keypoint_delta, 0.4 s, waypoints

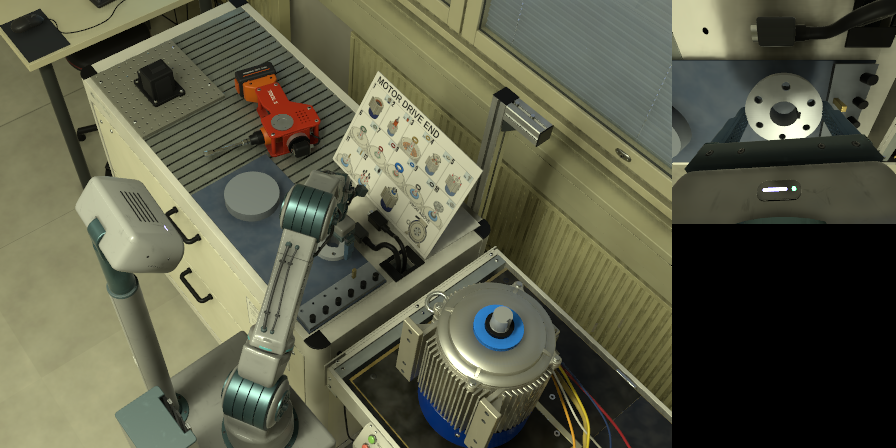R 24 1727 1204, 0 100 0, 68 0 -73, 102. Base. Camera 1798, 1 81 59, 100 -2 0

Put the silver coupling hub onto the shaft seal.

R584375464507501491494500507 B500500500
